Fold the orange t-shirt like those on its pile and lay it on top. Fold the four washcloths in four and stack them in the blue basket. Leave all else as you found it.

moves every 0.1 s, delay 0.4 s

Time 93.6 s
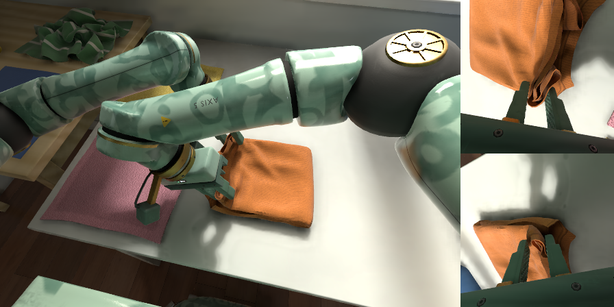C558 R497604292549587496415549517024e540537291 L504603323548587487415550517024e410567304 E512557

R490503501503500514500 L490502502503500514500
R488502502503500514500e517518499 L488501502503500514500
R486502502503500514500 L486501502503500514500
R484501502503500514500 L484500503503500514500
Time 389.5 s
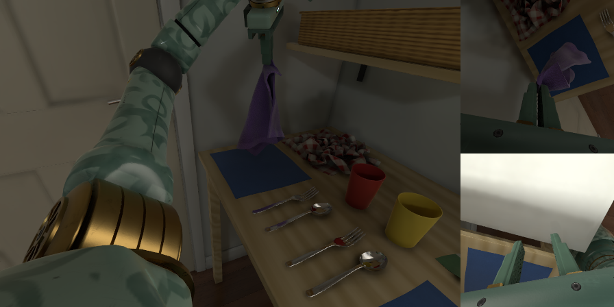C532 R591574205500600500437500422039e583524133 L524525398516591537464541416004e466524357 E569531

hold
hold
hold
hold
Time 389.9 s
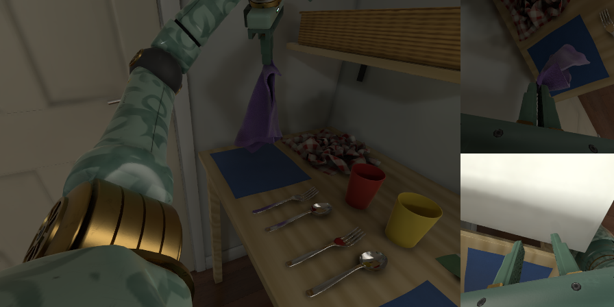C532 R591574205500600500437500422039e583524133 L524525398516591537464541416004e466524357 E569531

hold
hold
hold
hold
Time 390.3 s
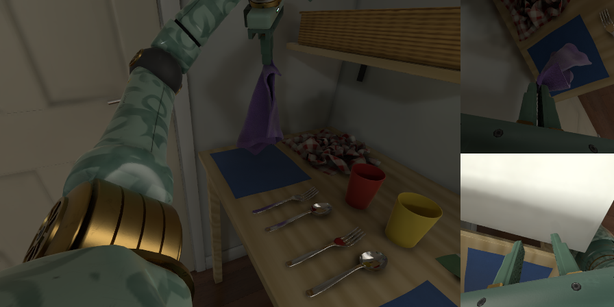C532 R591574205500600500437500422039e583524133 L524525398516591537464541416004e466524357 E569531

hold
hold
hold
hold
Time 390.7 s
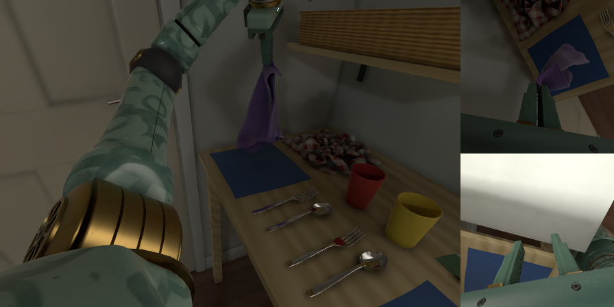C532 R591574205500600500437500422039e583524133 L524525398516591537464541416004e466524357 E569531

hold
hold
hold
hold
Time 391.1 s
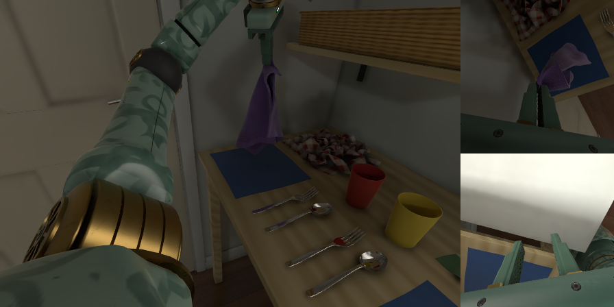C532 R591574205500600500437500422039e583524133 L524525398516591537464541416004e466524357 E569531

hold
hold
hold
hold
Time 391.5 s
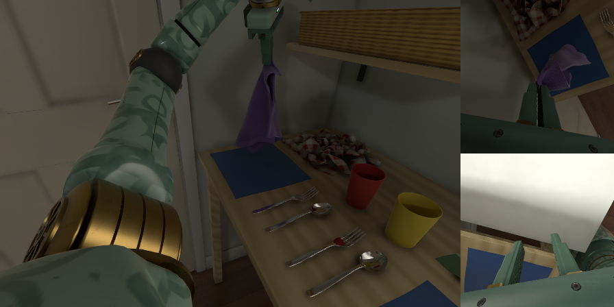C532 R591574205500600500437500422039e583524133 L524525398516591537464541416004e466524357 E569531

hold
hold
L501499490499500499500
L502499481499501497500
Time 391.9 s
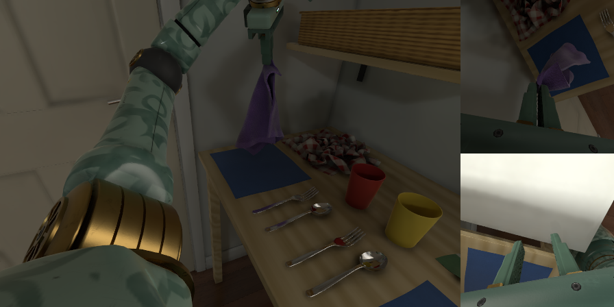C532 R591574205500600500437500422039e583524133 L524525398516591537464541416004e466524357 E569531

L502498476498501496500
L502499474498501496500
L503499471497501495500
L504499468497502495500
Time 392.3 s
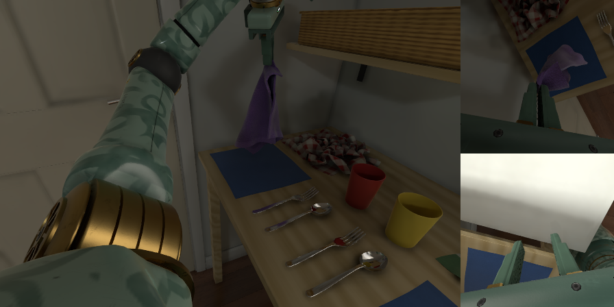C532 R591574205500600500437500422039e583524133 L525525395517592536464540416004e466524357 E569531

L506499466496502494500
L507499464496501494500
L509499463496501494500
L511499462496502494500
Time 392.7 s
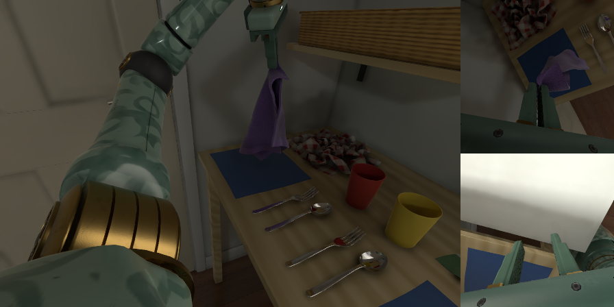C532 R591574205500600500437500422039e583524133 L526524384524591533465540415004e462525357 E569531

L513499462495502495500
L515499461495501497500
L517499460495501498500
L518500459494502498500
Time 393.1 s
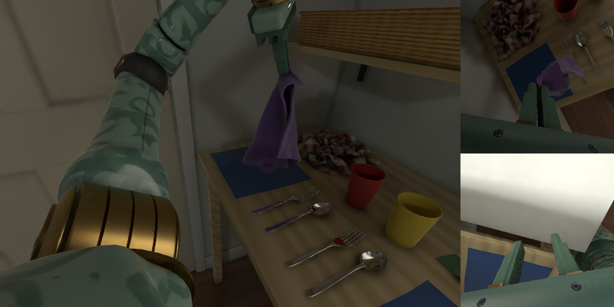C532 R591574205500600500437500422039e583524133 L529524369533590528467539414005e459526357 E569531

L518500459494502498500
L518499459494501498500
L519499458494501498500
L520500457494502497500e523492498
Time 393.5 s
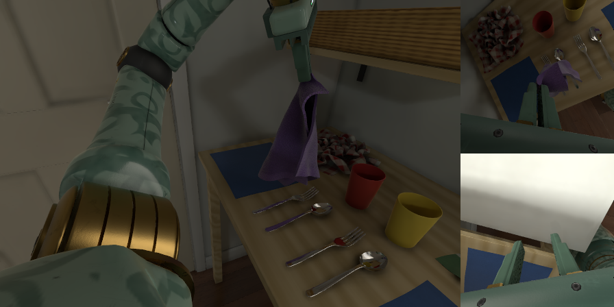C532 R591574205500600500437500422039e583524133 L536525352537590522467535412005e462523356 E569531

L520500458494502497500e525494498
L520501459494501498500
L520500459495501498500
L520500460495502498500
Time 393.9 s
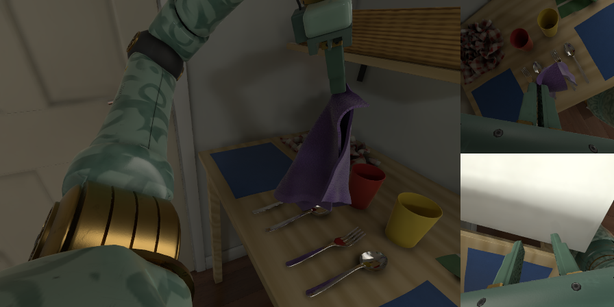C532 R591574205500600500437500422039e583524133 L544525334540591513466528410005e468517355 E569531

L520500462494502498500
L521500462494501499500
L520499464495501500500
L519500465496501500500
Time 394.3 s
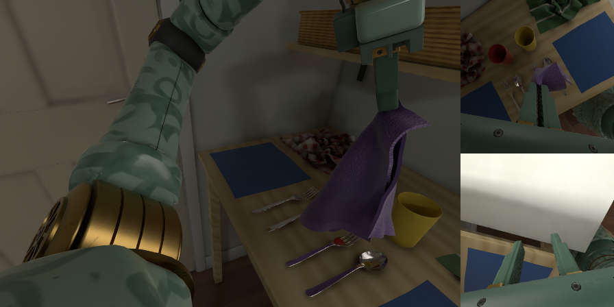C532 R591574205500600500437500422039e583523133 L552525317542590506465522409004e478513353 E569531

L519500466496501501500
L518500468496501501500
L517500469497501501500
L516500471497501500500
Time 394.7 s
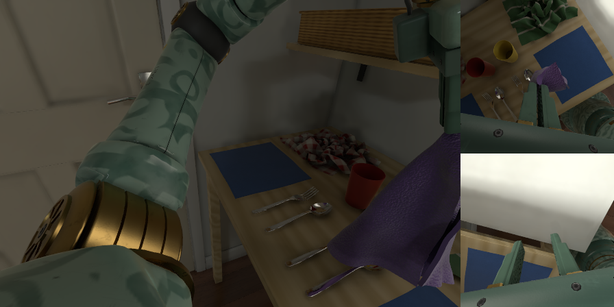C532 R591574205500600500437500422039e583523133 L562526299542591498464515408004e492506347 E569531

L514500474497501500500
L512501476497501501500
L512500479497501501500
L510500482
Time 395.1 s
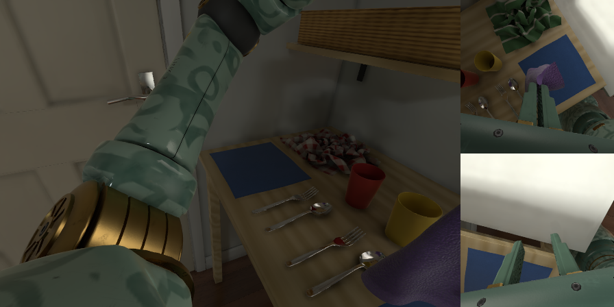C532 R591574205500600500437500422039e583523133 L569526287540591494462510408004e500503342 E569531

L505500489
L501499496499500500500
hold
hold
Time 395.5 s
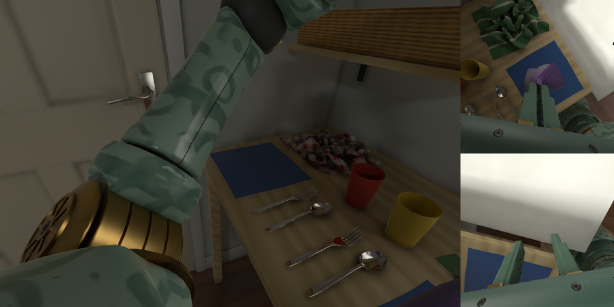C532 R591574205500600500437500422039e583523133 L574527278539592489461506408004e508501337 E569531

L499500500500500499500
hold
hold
hold
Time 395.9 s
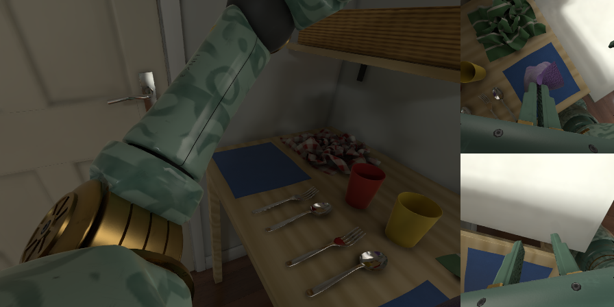C532 R591574205500600500437500422039e583523133 L575527276539591489461505408004e510501335 E569531

B500497500
B500491500
B500484500
B500478500
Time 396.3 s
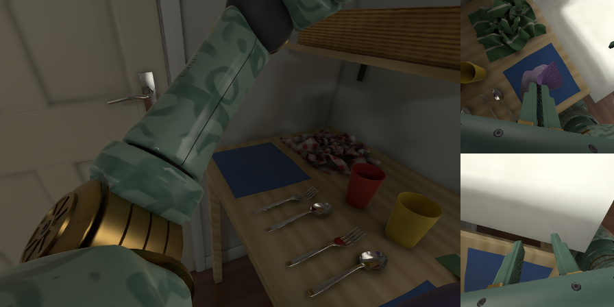C532 R591574205500600500437500422039e583524133 L575527276539591489461505408004e510501335 E569531

B500473500
B501467500
L500499499 B501462500
B500456500
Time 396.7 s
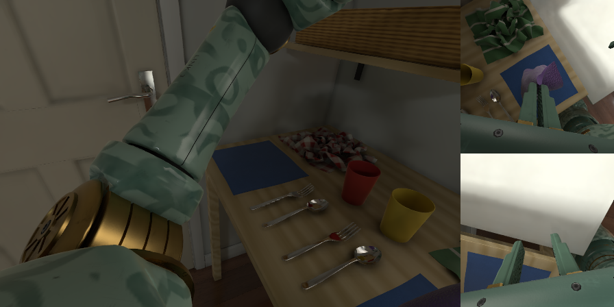C532 R591574205500600500437500422039e583523134 L575527276539591488461505408004e509501336 E569531

B500451500
B501447500
B501444500
B500441500
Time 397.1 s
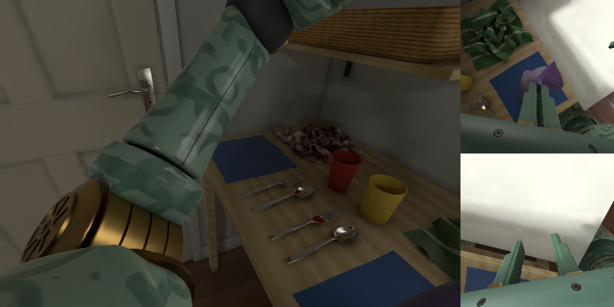C532 R591574205500600500437500422039e582523135 L575527276539591488461505408004e509501337 E569531

B500438500
B501435500
B501433501
B501433500
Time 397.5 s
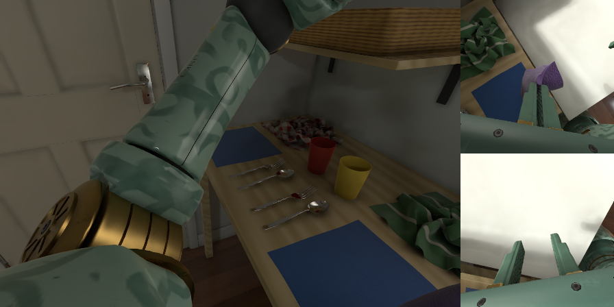C532 R591574205500600500437500422039e582523136 L575527276539591489461505408004e509501338 E569531

B501432500
B500433500
B500433500
B501435500
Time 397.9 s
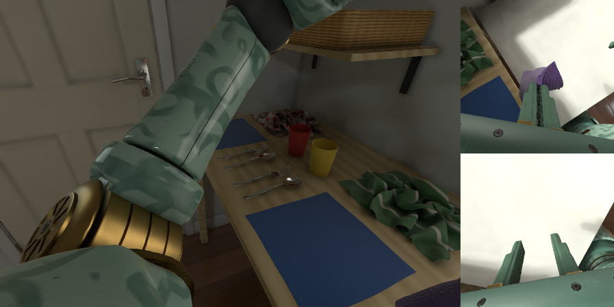C532 R591574205500600500437500422039e581523137 L575527276539591489461505408004e508501339 E569531

B501435500
B501437500
B500441500
B500445500
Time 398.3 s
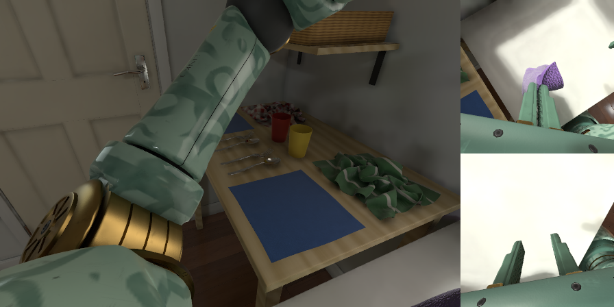C532 R591574205500600500437500422039e582524137 L575527276539591489461505408004e509501338 E569531

B500448501
B501453500
B501457500
B501462500
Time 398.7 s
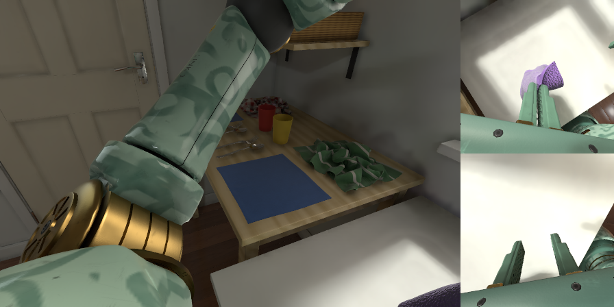C532 R591574205500600500437500422039e582524136 L575527276539591489461505408004e509501338 E569531

B500468500
B500474500
B500480500
B500485500
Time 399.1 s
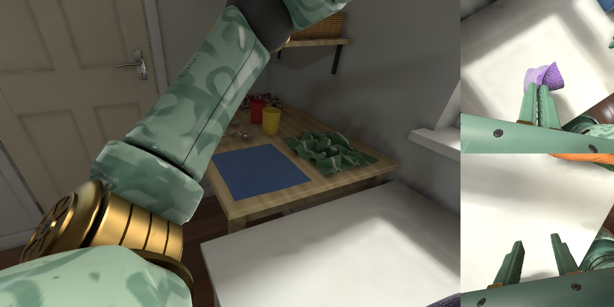C532 R591574205500600500437500422039e582524135 L575527276539591489461505408004e509501337 E569531

B500491500
hold
hold
hold
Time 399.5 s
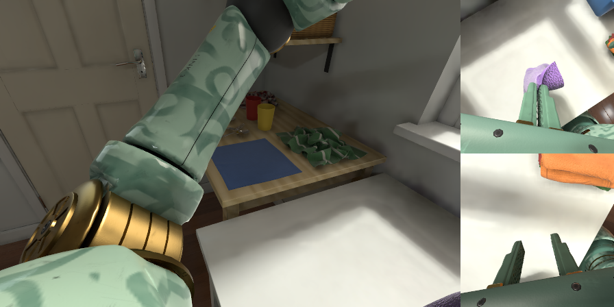C532 R591574205500600500437500422039e583524134 L575527276539591489461505408004e510501336 E569531

hold
hold
hold
hold
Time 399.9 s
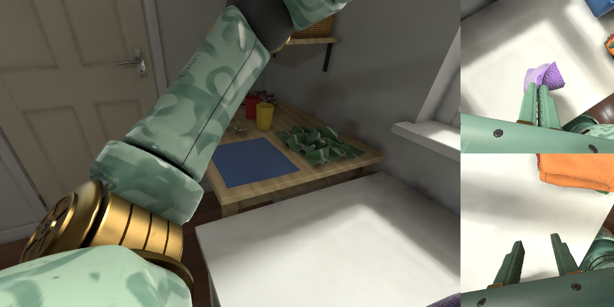C532 R591574205500600500437500422039e583524133 L575527276539591489461505408004e510501335 E569531

hold
E496501
E477505
E447512
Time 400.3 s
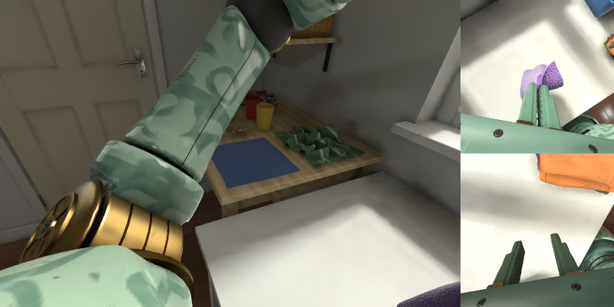C532 R591574205500600500437500422039e583524133 L575527276539591489461505408004e510501335 E569531

E412520
E383527
E362531
E354533
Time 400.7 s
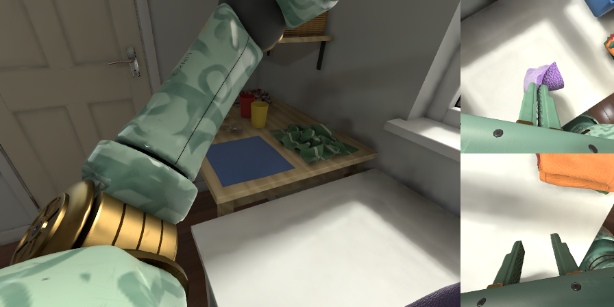C532 R592574209500600500441500419039e587523137 L573526279540591490466505406004e505501336 E566532

E360532
E378528
E407521
E444513
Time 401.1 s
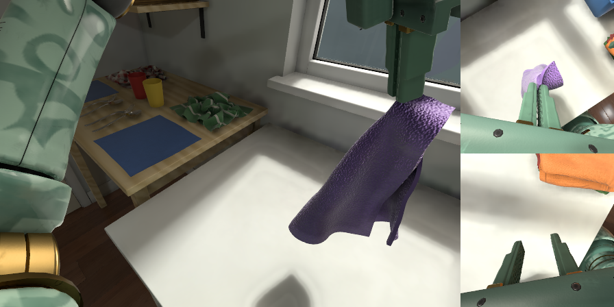C539 R590572255500600500486500401039e620521190 L540524308540591510514505401004e454498326 E538538

hold
hold
hold
hold
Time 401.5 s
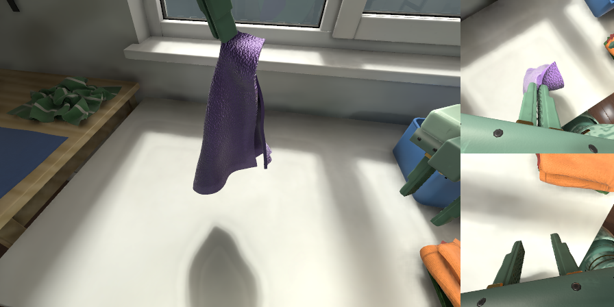C545 R566569296500600500535500406039e624518253 L497522319530591528560505420004e412496292 E509545

hold
hold
hold
hold
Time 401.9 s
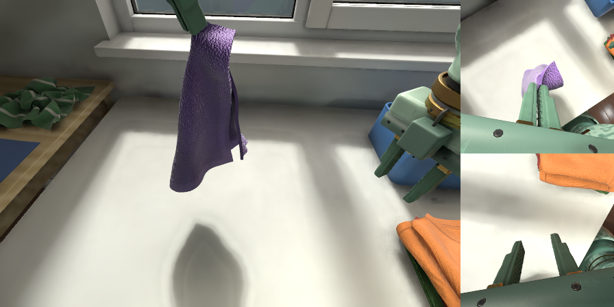C546 R562569300500600500541500409039e622518260 L492521318528591530564505424004e409495287 E506546

hold
hold
hold
hold
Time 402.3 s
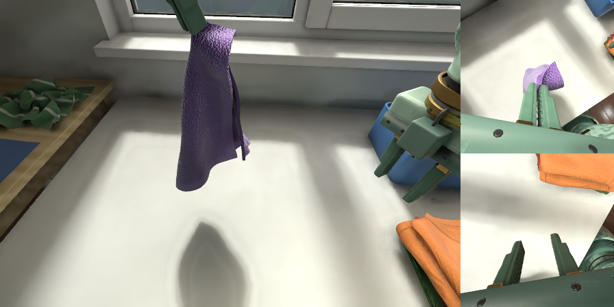C546 R562569300500600500541500409039e622518261 L491521318528591530564505424004e409495287 E506546

hold
hold
hold
hold
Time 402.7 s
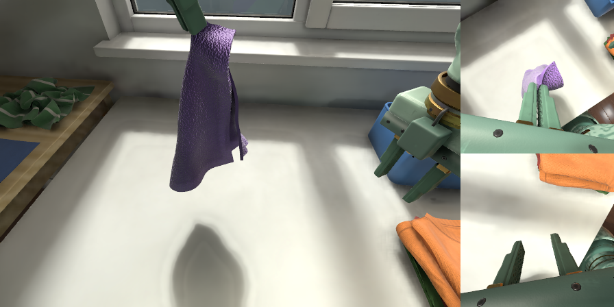C546 R562569300500600500541500409039e622518261 L491521318528591530564505424004e409495287 E506546

hold
hold
hold
hold
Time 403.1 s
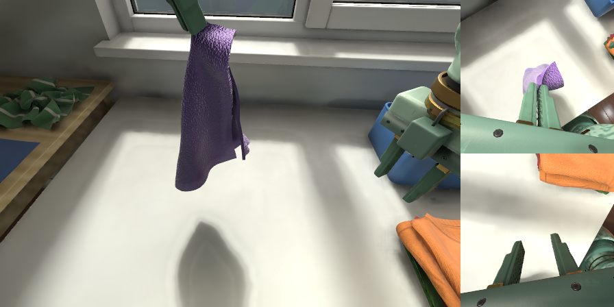C546 R562569300500600500541500409039e622518261 L491521318528591530564505424004e409495287 E506546

hold
hold
hold
hold
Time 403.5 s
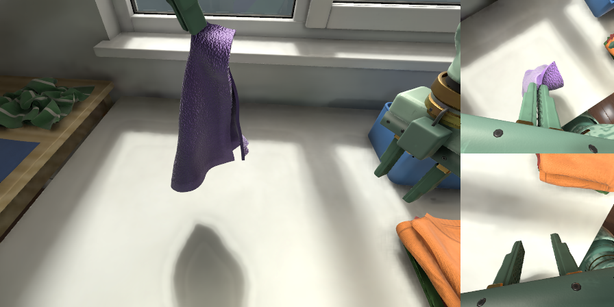C546 R562569300500600500541500409039e622518261 L491521318528591530564505424004e409495287 E506546

hold
hold
hold
hold
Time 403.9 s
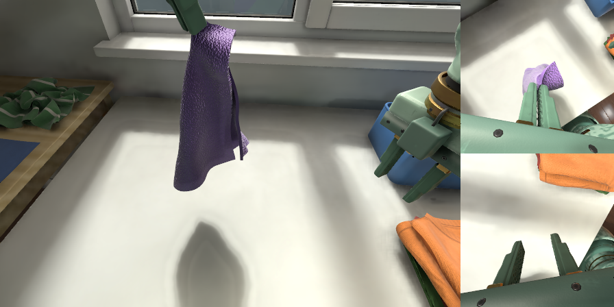C546 R562569300500600500541500409039e622518261 L491521318528591530564505424004e409495287 E506546

hold
hold
hold
hold
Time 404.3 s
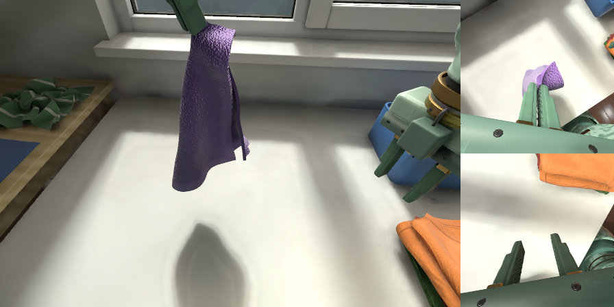C546 R562569300500600500541500409039e622518261 L491521318528591530564505424004e409495287 E506546

hold
hold
hold
hold
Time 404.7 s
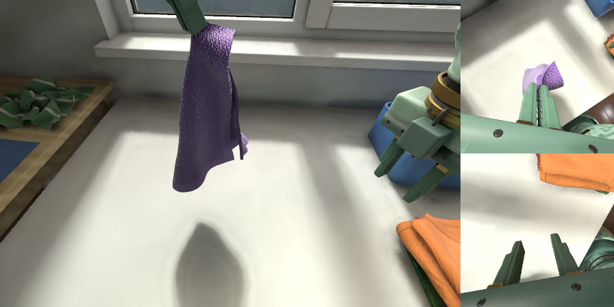C546 R562569300500600500541500409039e622518261 L491521318528591530564505424004e409495287 E506546

hold
hold
hold
hold
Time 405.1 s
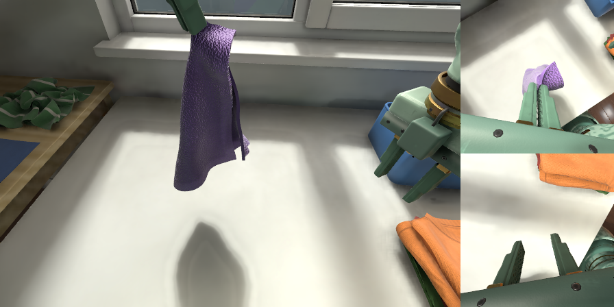C546 R562569300500600500541500409039e622518261 L491521318528591530564505424004e409495287 E506546

hold
hold
hold
hold
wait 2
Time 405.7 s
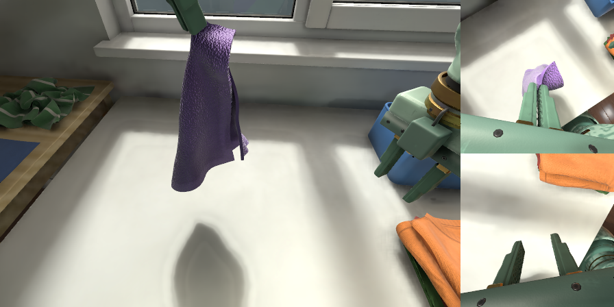C546 R562569300500600500541500409039e622518261 L491521318528591530564505424004e409495287 E506546

hold
hold
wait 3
R500499499501497500500 L500500501500498500500
R500499499502493500500 L501501502500497500500
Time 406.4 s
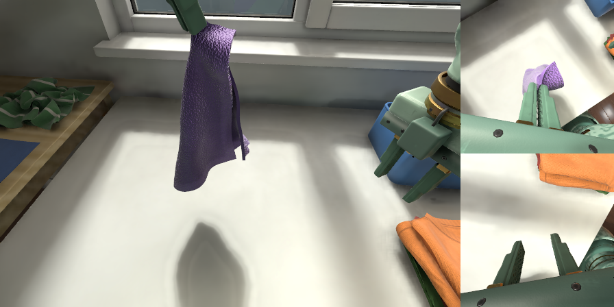C546 R562569300500600500541500409039e622518261 L491521318528591530564505424004e409495287 E506546

R500499500503490499500 L502501503500496500500
R499499500503489499500 L502502503500495500500
R499499500503489500500 L502502503500495500500
R499499501504488500500 L502502504501495500500
R499499501504487499500 L502502504501494500500
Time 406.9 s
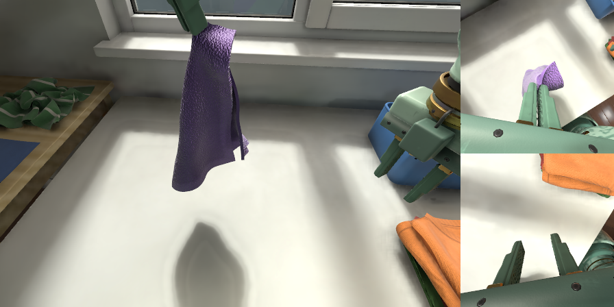C546 R562569300500600502547502412039e622518260 L492522319527591531566505425004e409495287 E506546

R498499501504487499500 L502502504500494500500
R498499501504487499500 L502502505500494500500
R498499502505486500500 L503502505500493500500
R498499502505484500500 L503503505500493500500
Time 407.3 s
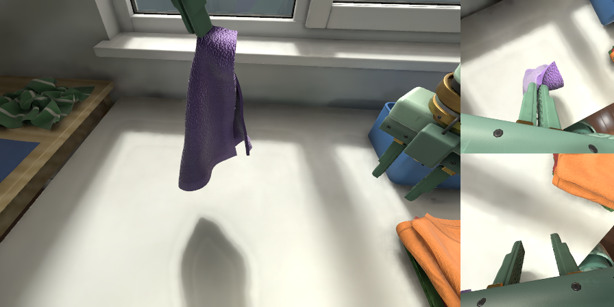C546 R562569300500600507561506421039e623518259 L493523321525591533572506431004e411494287 E506546

R497499503505484499500 L503503505500493500500
R496499504505484499500 L503503505500493500500
R496498504505483499500 L502503506501492500500
R496498504505483499500 L503503506501492500500
